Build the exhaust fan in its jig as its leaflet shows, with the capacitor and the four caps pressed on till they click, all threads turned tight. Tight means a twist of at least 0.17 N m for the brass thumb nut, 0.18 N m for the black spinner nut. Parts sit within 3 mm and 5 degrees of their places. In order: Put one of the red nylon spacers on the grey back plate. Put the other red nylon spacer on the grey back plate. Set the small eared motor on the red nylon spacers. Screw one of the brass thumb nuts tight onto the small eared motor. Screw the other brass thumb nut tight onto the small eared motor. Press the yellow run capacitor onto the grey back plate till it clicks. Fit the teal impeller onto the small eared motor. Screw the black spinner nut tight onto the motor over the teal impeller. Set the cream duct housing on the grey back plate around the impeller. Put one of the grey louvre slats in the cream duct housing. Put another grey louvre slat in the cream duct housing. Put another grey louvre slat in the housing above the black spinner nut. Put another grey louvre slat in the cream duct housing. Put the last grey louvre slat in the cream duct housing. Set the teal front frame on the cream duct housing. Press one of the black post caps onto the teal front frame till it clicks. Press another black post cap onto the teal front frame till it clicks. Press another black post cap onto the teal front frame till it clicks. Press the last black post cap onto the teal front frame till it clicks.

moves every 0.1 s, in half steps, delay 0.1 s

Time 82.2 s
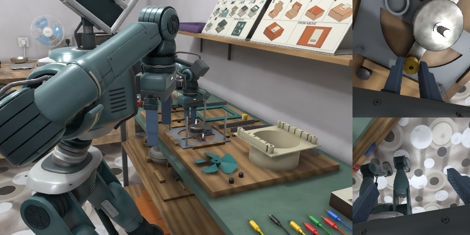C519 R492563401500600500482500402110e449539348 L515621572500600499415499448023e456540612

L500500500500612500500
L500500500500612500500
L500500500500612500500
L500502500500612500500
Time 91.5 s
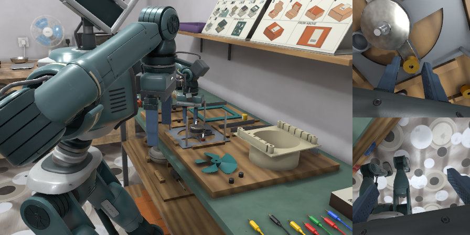C519 R492563401500600500482500402110e449540348 L515620572500600500406500534035e456540612

L485464511500486500500
L472472524500474500500
L454488540500456500500
L435502553500440500500e423450477
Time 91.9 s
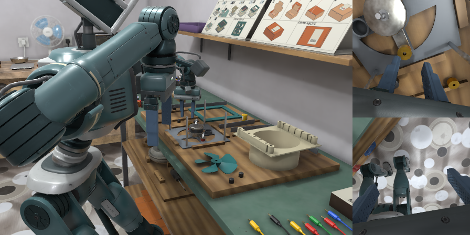C519 R492563401500600500482500402110e449540348 L511613576500600500402500521035e450535611

L427510559500434500500e416452472
L427510559501432498500
L431510555500438500500
L442510548500446500500
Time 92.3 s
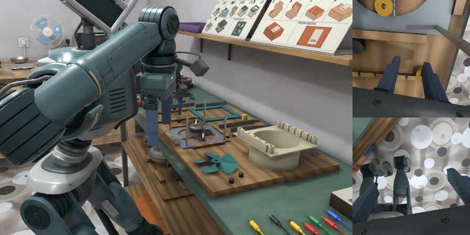C519 R492563401500600500482500402110e449540348 L496615588500600500404500473035e434525605

L458512535500462500500
L474514522502476501500
L488510511502488501500
L496504505
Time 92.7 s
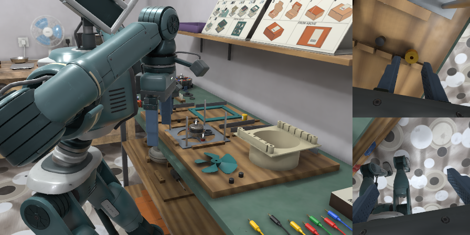C519 R492563401500600500482500402110e449540348 L488618594500600500414500449035e426521600

hold
hold
L501510498
L501522496497500500500
L501530496
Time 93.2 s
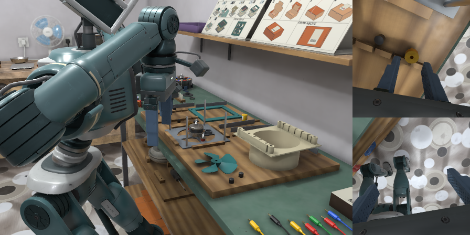C519 R492563401500600500482500402110e449540348 L488620594500600500414500449035e427521601

L501528498
L501522498
L501516498
L500508500
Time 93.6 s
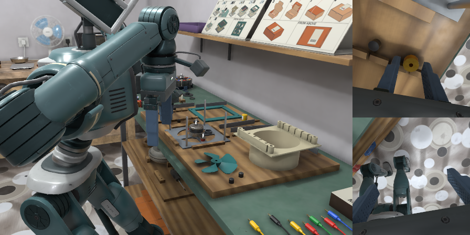C519 R492563401500600500482500402110e449540348 L488625593500600499414499449035e430523603

hold
hold
hold
L500500500500500500465
hold
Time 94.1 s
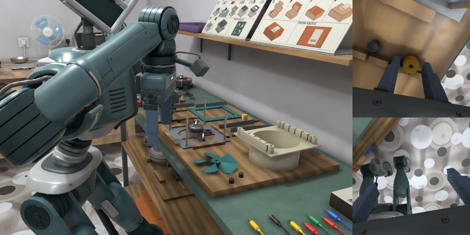C519 R492563401500600500482500402110e449540348 L488625594500600499414499449034e431523603

hold
hold
L501490498500498500500
L505472497
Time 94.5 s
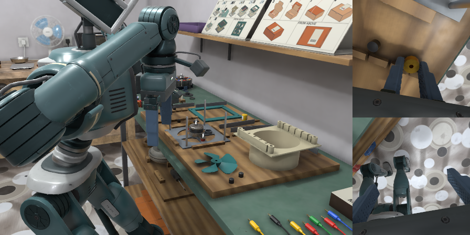C519 R492563401500600500482500402110e449540348 L488625594500600499414499449024e431523603

L520458488500488500500e490500497
L542454475500472500500
L563458459500458500500
L575462448498450499500
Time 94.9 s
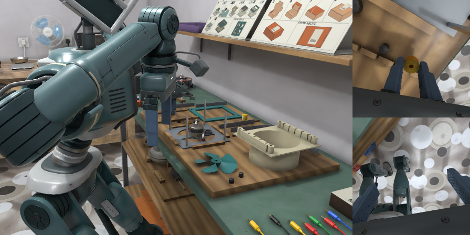C519 R492563401500600500482500402110e449540348 L494617590500600499422499437024e430523603

L577464439498446499500
L573464433498442499500
L568466427500440500500
L562468422500440500500
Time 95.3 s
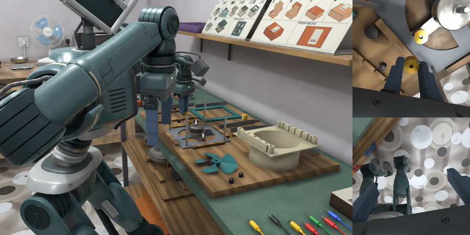C519 R492563401500600500482500402110e449540348 L509609577500600499452499412024e444529608

L558472418500440500500
L553478411498438499500
L547492409497440500500
L538508407499442502500
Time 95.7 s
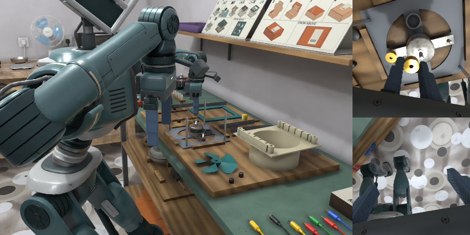C519 R492563401500600500482500402110e449540348 L521603559500600499494499400024e464545612

L530526416499448502500e596600465
L521542431500458500500e572568463
L512548451500472500500e543546473
L506540471500484500500
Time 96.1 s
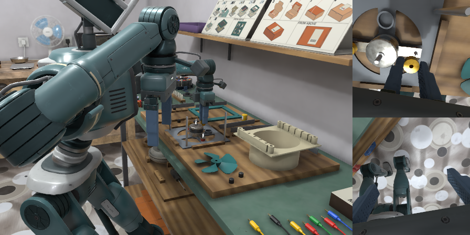C519 R492563401500600500482500402110e449540348 L527610544499600500527500404024e484566606

L501526486
L499512494500498500500
hold
hold
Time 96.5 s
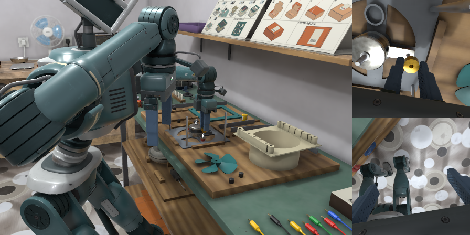C519 R492563401500600500482500402110e449539348 L527614541499600500532500405024e487570603

hold
L499500504
L498502506
L496504505500500497500
L496504505
L497506503
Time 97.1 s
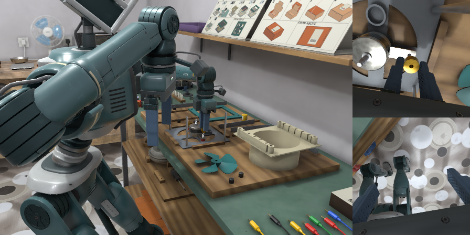C519 R492563401500600500482500402110e449539348 L527615542500600499532499405024e486569604

L499508502
L500510500
L500510500
L500510500
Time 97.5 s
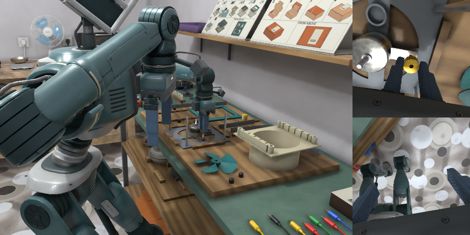C519 R492563401500600500482500402110e449539348 L527616542500600499532499405024e485569604

L500510500
L500510500
L500510500
L500506500
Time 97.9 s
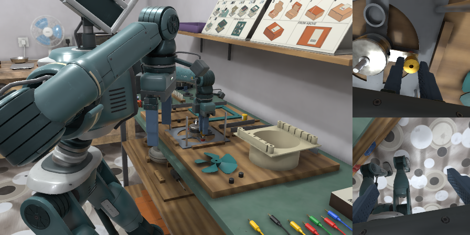C519 R492563401500600500482500402110e449539348 L527618542500600499532499405024e484569604

L500500500
hold
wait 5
L500500500500528500500
L500502500500566500500
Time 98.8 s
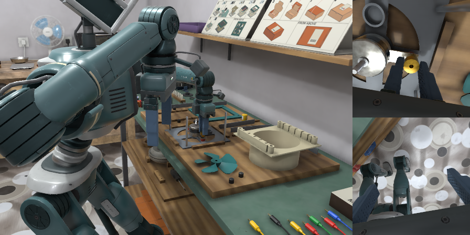C519 R492563401500600500482500402110e449539348 L527619542500600499532499405024e484570604

L500502500500590500500
L500502500501596498500
L500502500501596498500
L500502500500596500500
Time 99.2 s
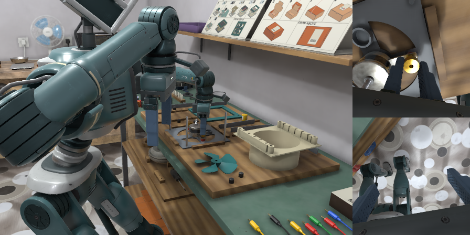C519 R492563401500600500482500402110e449539348 L527619542500600499476499403024e484569604

L500502500502598501500
L500502500501598498500
L500502500501598498500
L500502500501596498500
